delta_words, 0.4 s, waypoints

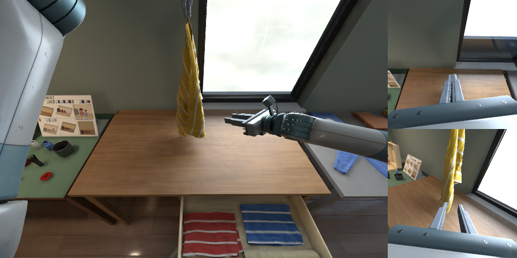R 163 421 481, -51 49 71, 81 -2 59, 34. L -25 77 680, 0 81 59, 99 -9 14, 2. Base. Head 0 45. Camera 1578, 0 71 70, 100 0 0

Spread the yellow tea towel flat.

R left 18 up 12 away 12 tipaway 5 cw 4 tipleft 5 L left 4 up 20 away 10 tipaway 2 cw 3 tipleft 3 open 3 B500500500 E500499
